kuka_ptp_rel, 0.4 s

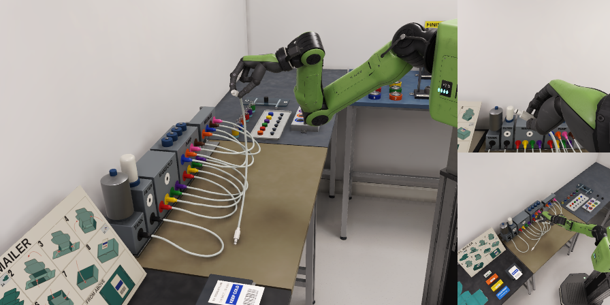R joints 31 40 134 -110 70, 521 -374 1291, 63 -9 -78, 35 -85 38, 8, tips 15 34 124, 25 56 126, 6 56 125, -10 43 56. Torso joints 829. Base. Camera 1183 720 1720, -45 -78 -43, -85 52 -6

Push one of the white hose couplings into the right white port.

PTP_REL {A1 0.17, A2 -0.53, A3 -0.64, A4 0.44, A5 -0.43}
GRIP(0.0)
SET_base({forward 4.7, left 0.0, turn_left 0.34})
